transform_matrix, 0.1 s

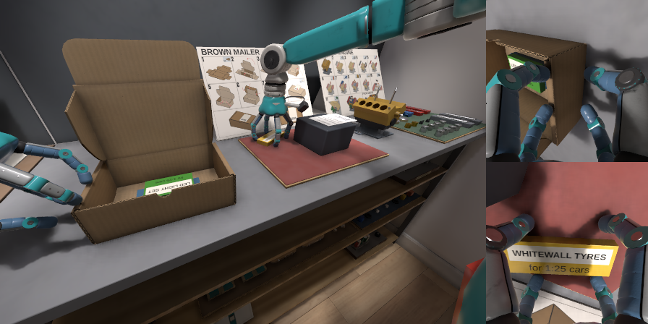R 527 -431 21, 0 0 -100, 44 90 0, 86, tips 0 -51 124, 49 0 124, 0 49 123, -49 0 124. L 453 46 70, -14 -58 -80, -55 72 -42, 51, tips 0 32 123, 32 0 123, 0 -32 123, -32 0 123. Base. Head -35 31. Camera 149 -52 248, 69 -49 -52, -58 -81 0
right matrix: -0.899 0.438 -0.002 0.527 0.438 0.899 -0.004 -0.431 0.000 -0.005 -1.000 0.021; gripper: 0.086; thumb: 0.000 -0.051 0.124; index: 0.049 0.000 0.124; middle: 0.000 0.049 0.123; ring: -0.049 0.000 0.124
left matrix: -0.823 -0.552 -0.137 0.453 -0.385 0.718 -0.579 0.046 0.418 -0.424 -0.803 0.070; gripper: 0.051; thumb: 0.000 0.032 0.123; index: 0.032 0.000 0.123; middle: 0.000 -0.032 0.123; ring: -0.032 0.000 0.123
base: 0.000 0.000 0.000
head: -0.619 0.550

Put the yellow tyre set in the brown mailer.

right matrix: -0.899 0.438 -0.004 0.527 0.438 0.899 -0.004 -0.431 0.002 -0.005 -1.000 0.020; gripper: 0.080; thumb: 0.000 -0.048 0.124; index: 0.046 0.000 0.124; middle: 0.000 0.045 0.123; ring: -0.046 0.000 0.124
left matrix: -0.825 -0.549 -0.132 0.452 -0.390 0.723 -0.571 0.046 0.409 -0.419 -0.810 0.064; index: 0.028 0.000 0.124; ring: -0.031 0.000 0.123
base: 0.000 0.000 0.001
head: -0.616 0.550
